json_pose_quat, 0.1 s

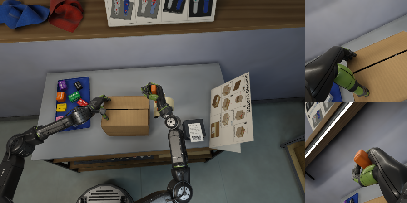R 617 -353 407, 40 91 -6, 90 -38 21, 0, tips 18 45 116, 20 38 95, 5 37 67, -11 32 63, -20 30 68. L 590 -154 226, 5 -34 -94, -100 1 -5, 96, tips 16 11 123, 21 -103 125, 4 -103 125, -12 -104 122, -28 -102 103. Base. Camera 135 -388 1237, 44 -1 -90, -2 -100 1
{"right": {"position": [0.617, -0.353, 0.407], "rotation": [0.313, -0.565, -0.459, -0.610], "gripper": 0.000, "thumb": [0.018, 0.045, 0.116], "index": [0.020, 0.038, 0.095], "middle": [0.005, 0.037, 0.067], "ring": [-0.011, 0.032, 0.063], "little": [-0.020, 0.030, 0.068]}, "left": {"position": [0.590, -0.154, 0.226], "rotation": [0.105, 0.691, -0.701, 0.140], "gripper": 0.096, "thumb": [0.016, 0.011, 0.123], "index": [0.021, -0.103, 0.125], "middle": [0.004, -0.103, 0.125], "ring": [-0.012, -0.104, 0.122], "little": [-0.028, -0.102, 0.103]}, "base": [0.000, 0.000, 0.000]}

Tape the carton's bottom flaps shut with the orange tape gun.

{"right": {"rotation": [0.311, -0.568, -0.462, -0.606], "thumb": [0.022, 0.070, 0.101], "index": [0.018, 0.028, 0.090], "middle": [0.005, 0.039, 0.063], "ring": [-0.011, 0.034, 0.059], "little": [-0.018, 0.030, 0.069]}, "left": {"position": [0.589, -0.154, 0.211], "rotation": [0.114, 0.691, -0.702, 0.131], "gripper": 0.079, "thumb": [0.015, -0.008, 0.126], "index": [0.021, -0.090, 0.128], "middle": [0.004, -0.096, 0.126], "ring": [-0.013, -0.103, 0.122]}}
